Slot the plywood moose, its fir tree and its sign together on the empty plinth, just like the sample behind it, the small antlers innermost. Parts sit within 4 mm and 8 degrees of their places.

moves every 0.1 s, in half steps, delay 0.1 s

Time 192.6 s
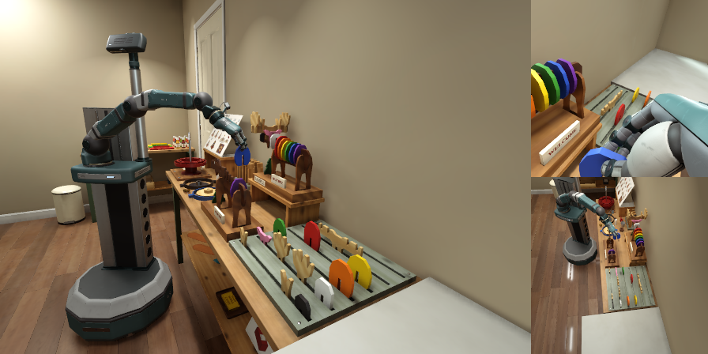C515 R481539515539587531561501420004t514535624i524554625m506554625e357502549

R497498497
hold
hold
R500500502
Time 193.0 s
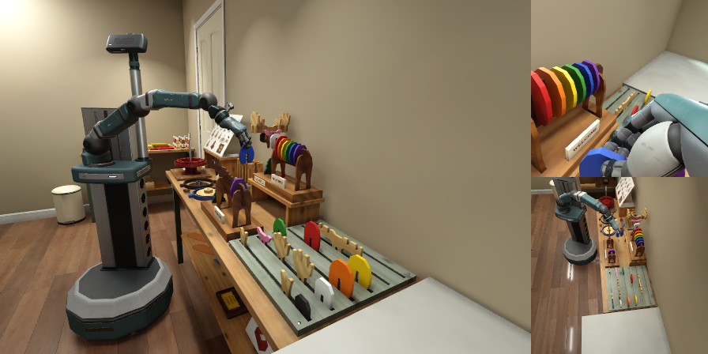C515 R482539519538587532562501422004t514535624i524554625m506554625e357502550

Rt502511497
hold
hold
R494498477500504500500
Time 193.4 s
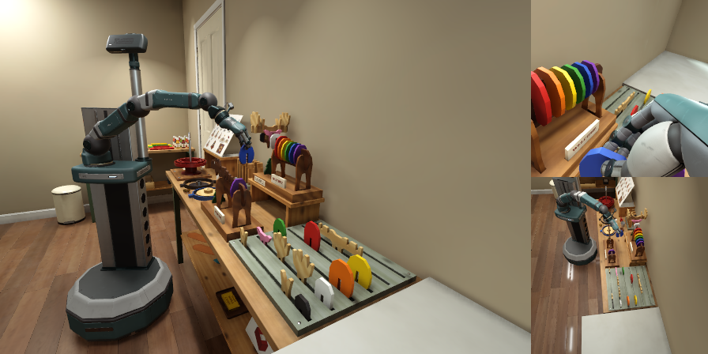C515 R482539519538587532562501422004t515535624i524554625m506554625e357502550

R488498453500506500500
R484498434500510500500
R481496422500512500500
R479500415500512500500
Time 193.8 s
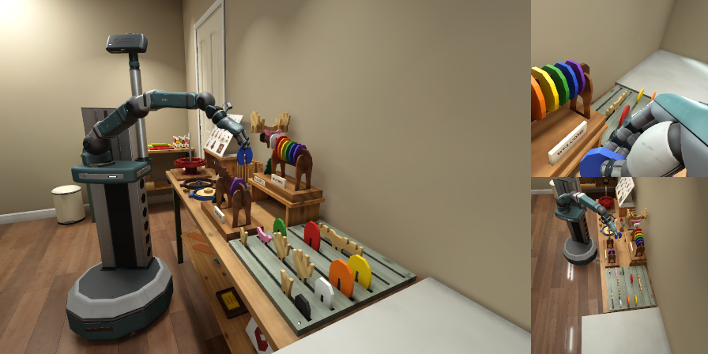C515 R479538508540587530558501418004t515535624i524554625m506554625e357504545

R480504410498512500500
R481514416498510500500
R482526428500510500500
R488534453
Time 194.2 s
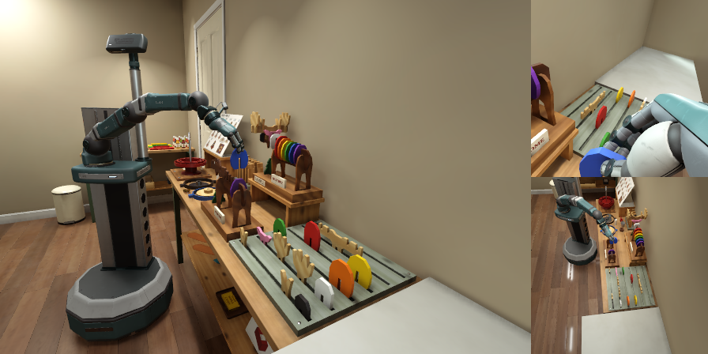C515 R475541490542587526551501414004t515535624i524554625m506554625e357510538

R492536475500504500500
R496524491
R499508496
hold
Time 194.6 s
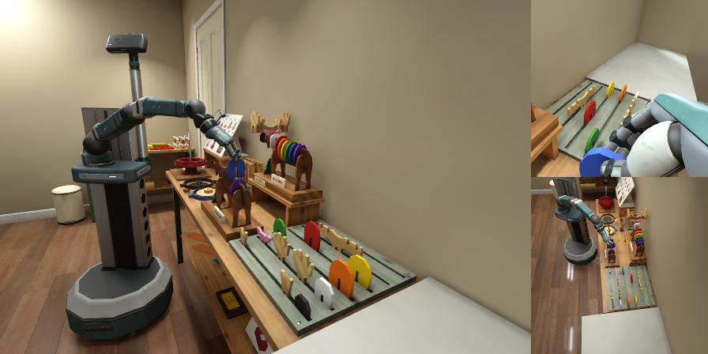C515 R474547485543587525548501412004t515535624i524554625m506554625e357510536

hold
R498502500498498500500
R497506503
R499510502
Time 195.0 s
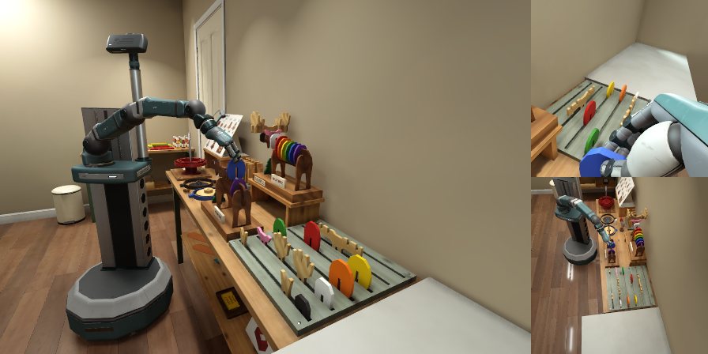C515 R474547485542587524549501413004t515535624i524554625m506554625e356510537

R500512500
R500514500
R498514500
R498518500
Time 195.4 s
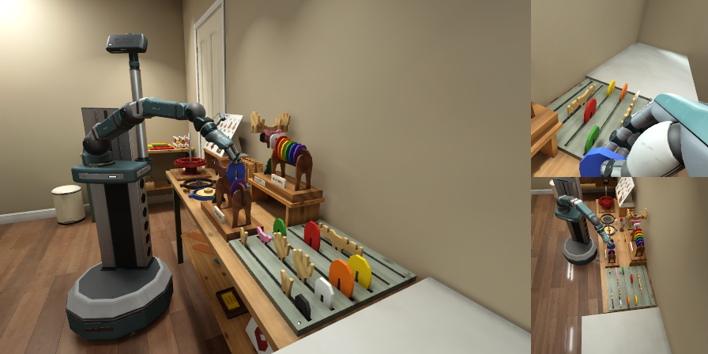C515 R474550485542587524549501413004t515535624i524554625m506554625e356509537

R500522500
R500520500
R500514500
R500510500
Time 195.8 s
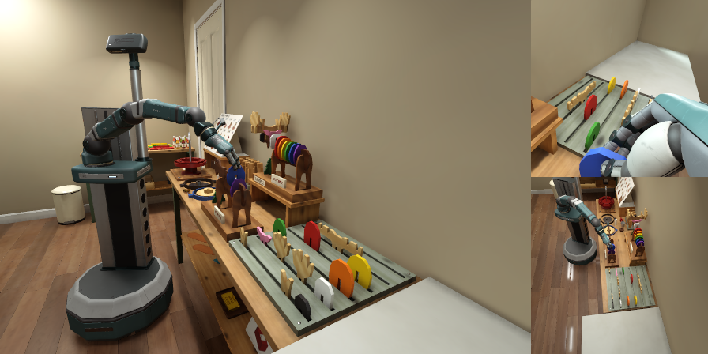C515 R474554485542587524549501413004t515535624i524554625m506554625e356509537

R500510498
R498506499
R498502500
hold
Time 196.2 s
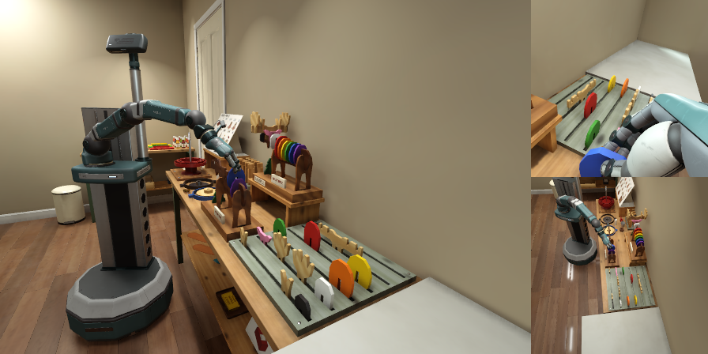C515 R474556485542587524549501413004t515535624i524554625m506554625e356509537

hold
R500510500
R500520500
R500520500
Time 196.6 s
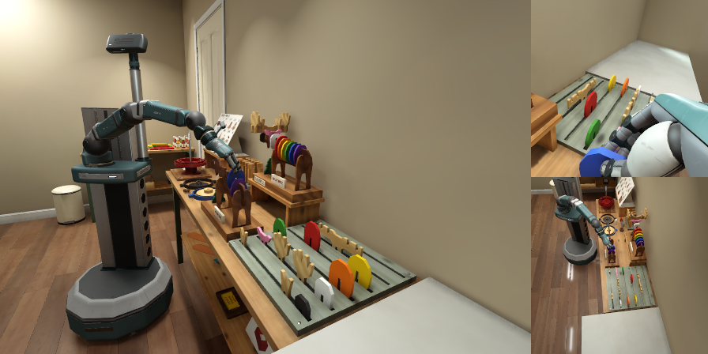C515 R474558485542587524549501413004t515535624i524554625m506554625e356510537

R498514500
R498510500
R500508500t500509498i499496499m500496498
R500506500t500503499i500499499m500499499
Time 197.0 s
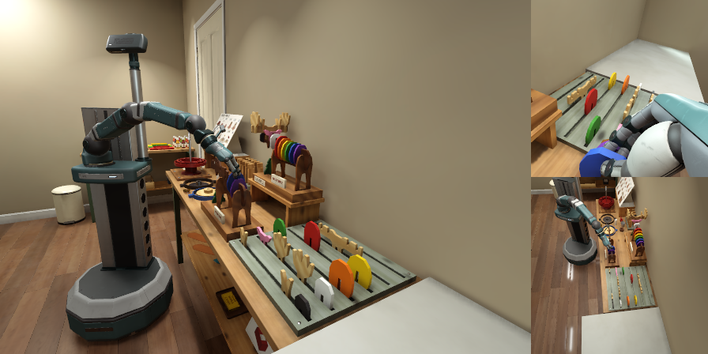C515 R474561485542587524549501413005t515535624i524554625m506554625e357510537

Rt500499500i500501500m500501500
Rt500497500i500503500m500503500
Rt500496500i500504500m500504500
hold
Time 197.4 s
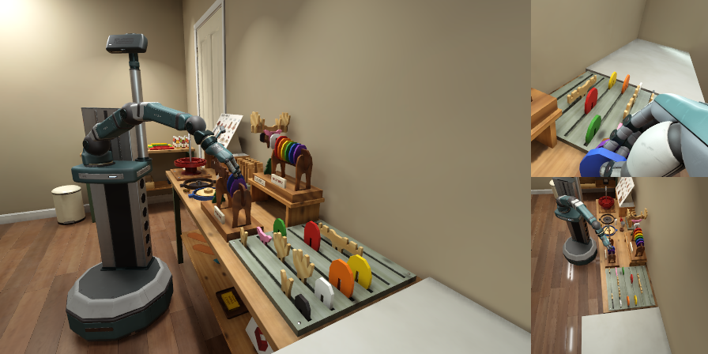C515 R474561485542587524549501413010t514532624i524557625m506557625e357510537

Rt501500500i500505500m500504500
Rm500503500
Ri500502500
hold
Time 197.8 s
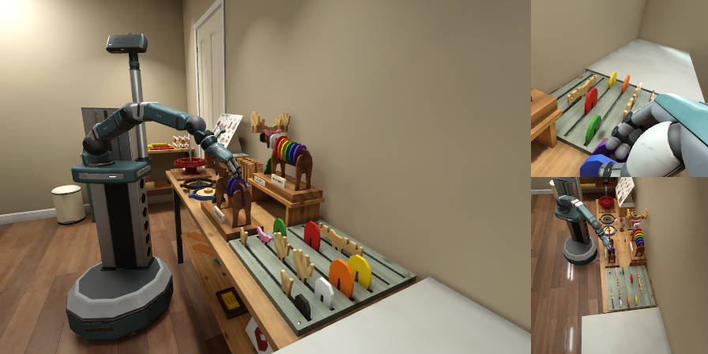C515 R474561485542587524549501413015t515532624i524562625m506561625e357510537

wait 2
R500496500t500496500i500505500m500505500
R499476502
R499456511500498498500t500496500
R502452543500494498500i500501500
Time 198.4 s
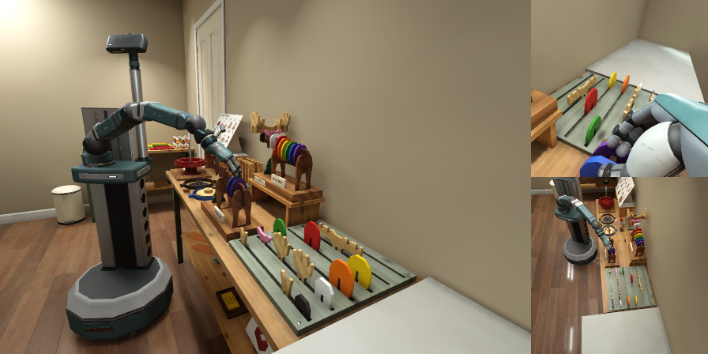C515 R474558485542587524549501413022t515529624i524566625m506565625e356508537

R505466577500490500500
R506484598500486500500
R505498604500486500500
R506506606500484500500
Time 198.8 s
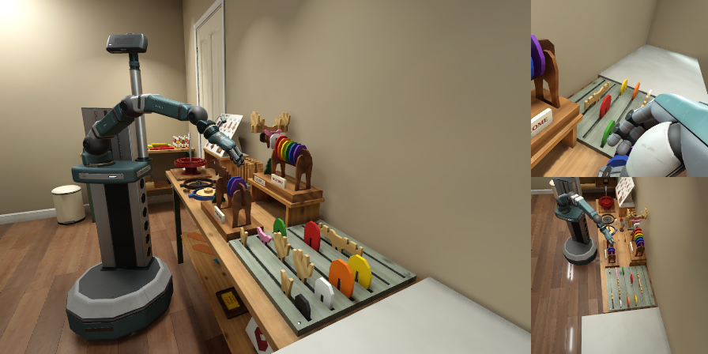C515 R475552502541587527556500417024t515527624i524566625m506566625e353499546

R508510607500484502500
R509510609500484502500
R509510609500484500500
R507510610500484500500
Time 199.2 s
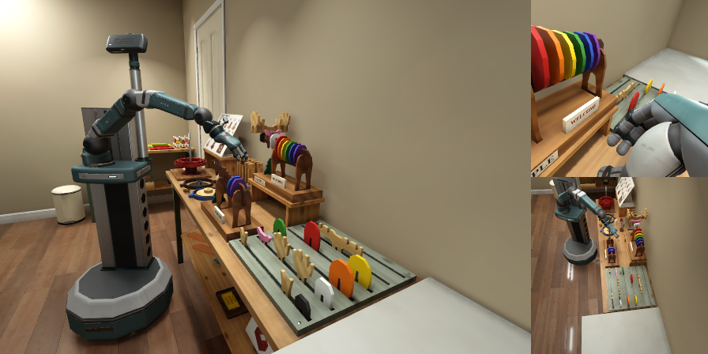C515 R476554526537587532566500424024t515527624i524566625m506566625e352494554

R506510608500484500500
R505510596500486500500
R505508579502490500500
R503502547502494500500
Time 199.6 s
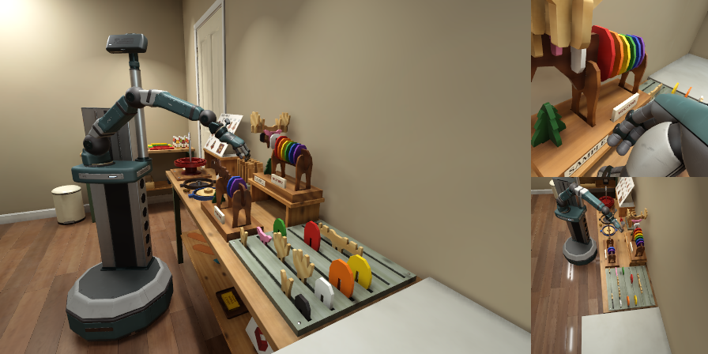C515 R477557547533587535573500432024t515527624i524566625m506566625e352492561

hold
R501500504
R500500502
hold
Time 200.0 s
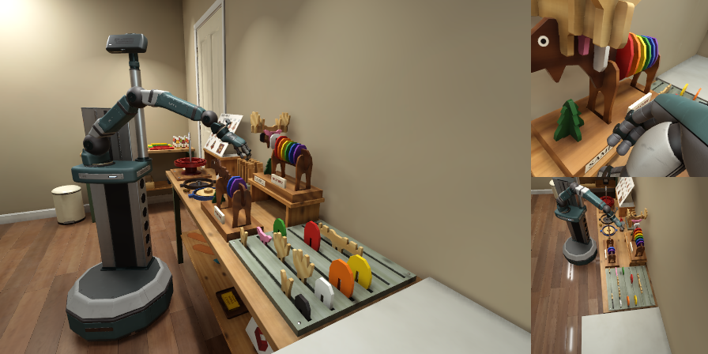C515 R478557551533587536575500433024t515527624i524566625m506566625e352492562

hold
B503500496
B514500485
B528499469
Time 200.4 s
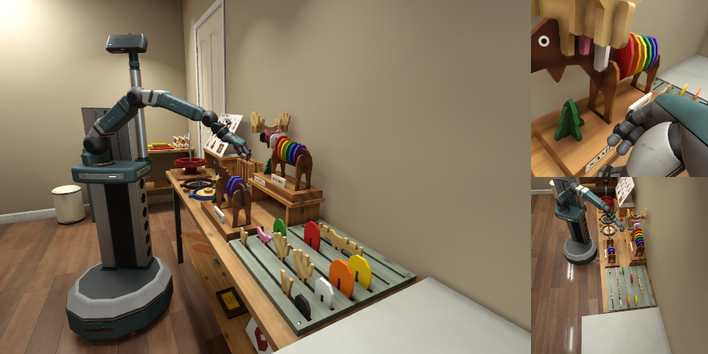C515 R478557549533587536574500433024t515527624i524566625m506566625e352492558

R499500490 B541498453
R498500492 B551497443
B557497438
B559497436
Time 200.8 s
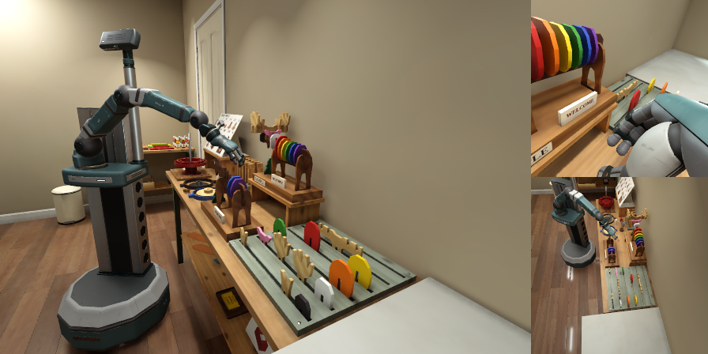C515 R470557501538587531563500422024t515527624i524566625m506566625e346492527

R498498501500500500500 B557497437
B552497442
B542498453
R500498504 B529499468
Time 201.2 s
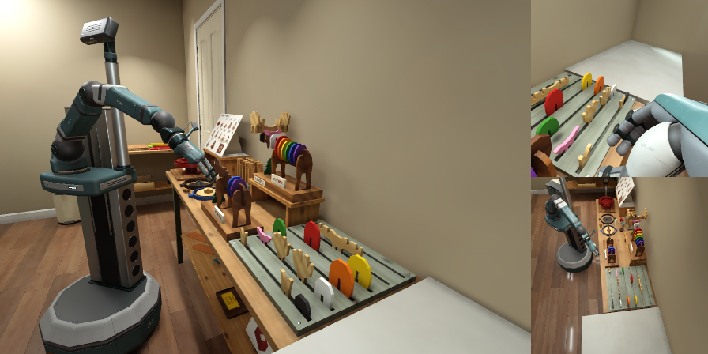C515 R450557445543587523548500412024t515527624i524566625m506566625e334492495

R502500506 B515499485
R503500508
B503499504
B507499507
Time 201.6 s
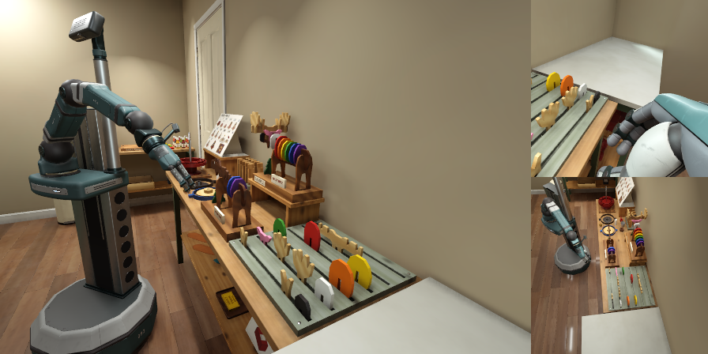C515 R445557434544587522544500410024t515527624i524566625m506566625e332492490

B512500509
B516500512
B520500515
B524500518
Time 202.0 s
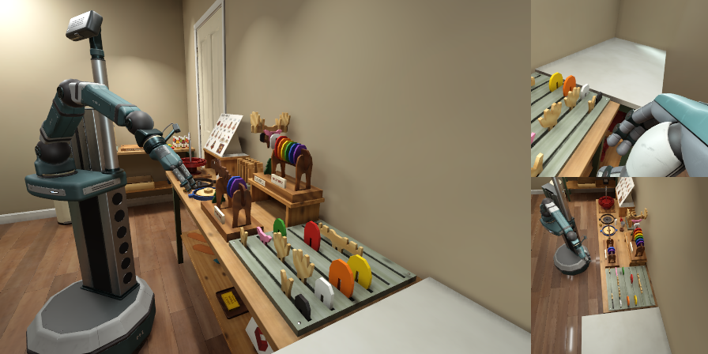C515 R446557433543587523547500412024t515527624i524566625m506566625e331492486

B528500521
R500500500 B531500524
R501500502 B534500527
B538501530
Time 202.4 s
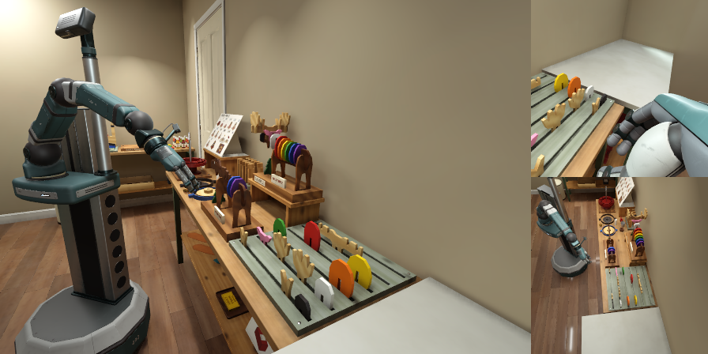C515 R448557431542587525552500414024t515527624i524566625m506566625e331492476

B542501533
B545501534
B548501535
B551502538
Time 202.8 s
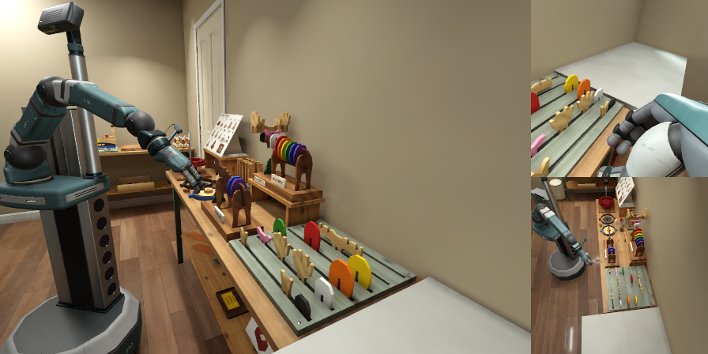C515 R452557429539587529560500420024t515527624i524566625m506566625e331492462

B553502541
B556502542
B559503543
B562503546
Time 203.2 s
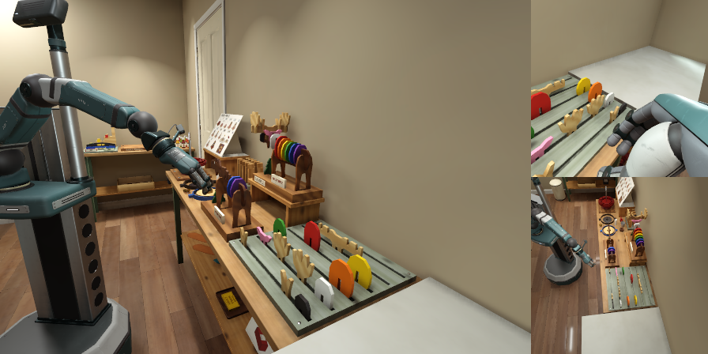C515 R458557427536587534569500428024t515527624i524566625m506566625e334492446

B564503546
B565503546
B567504548
R500500502 B569504549
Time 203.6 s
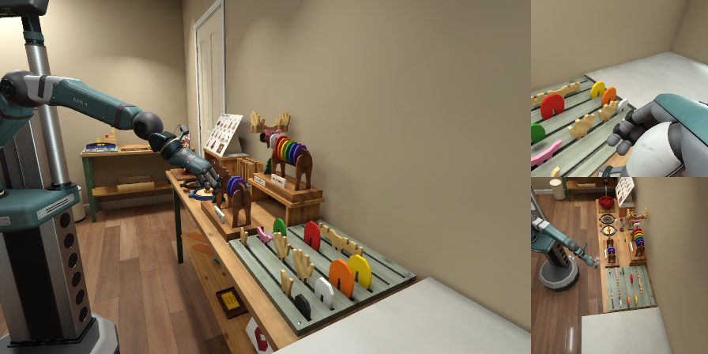C515 R465557426530587539579500438024t515527624i524566625m506566625e340492426

B571504548
B572504549
B572504550
B573504551
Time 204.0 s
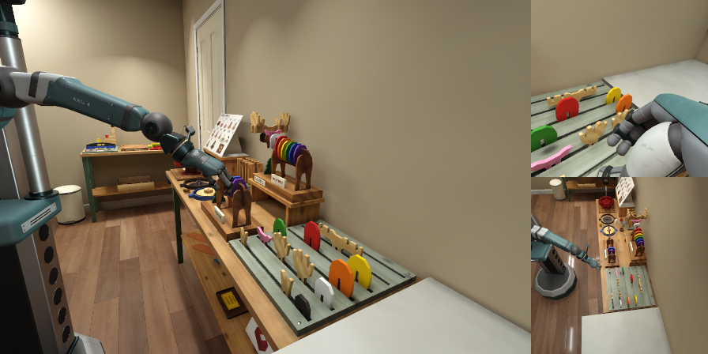C515 R473557426524587543587500452024t515527624i524566625m506566625e349492406

B575504552
B576504552
B575504552
B575504553
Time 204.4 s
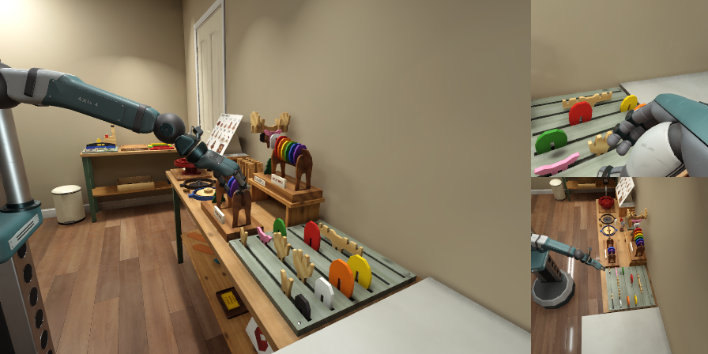C515 R481557426517587546594500466024t515527624i524566625m506566625e362492387

B575504553
B575504553
B574504552
B573504551
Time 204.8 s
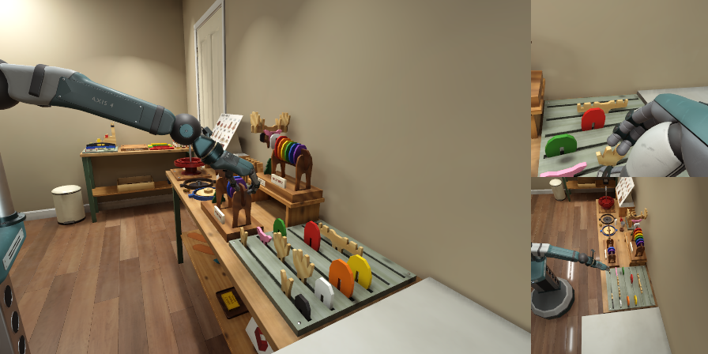C515 R489557429509587548598500483024t515527624i524566625m506566625e378492370

B572504550
B571504550
B569504548
B569504547
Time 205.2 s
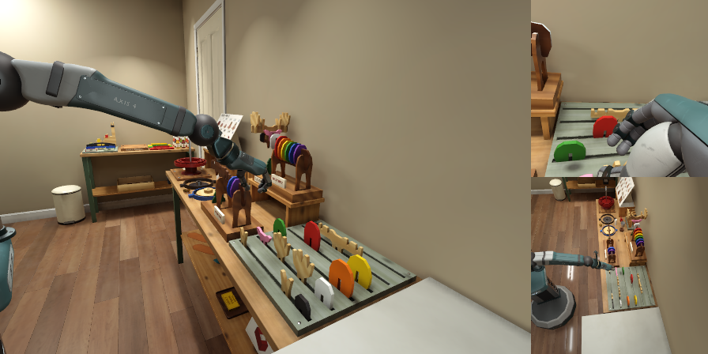C515 R496557432501587549600500498024t515527624i524566625m506566625e396492356

B567504545
B565504544
B561503541
B559503539
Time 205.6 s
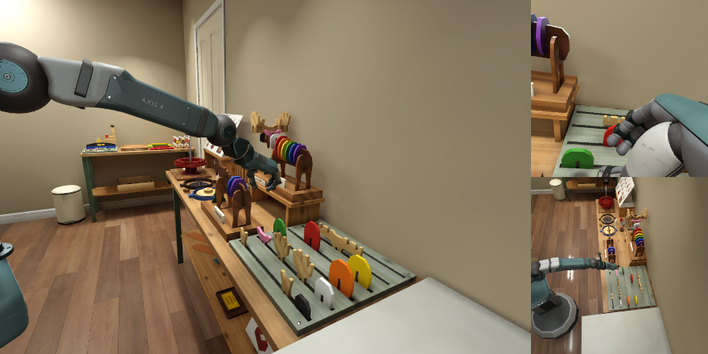C515 R501557437493587549599500513024t515527624i524566625m506566625e413492347

B557503538
B555502535
R500500500 B552502532
B549502532
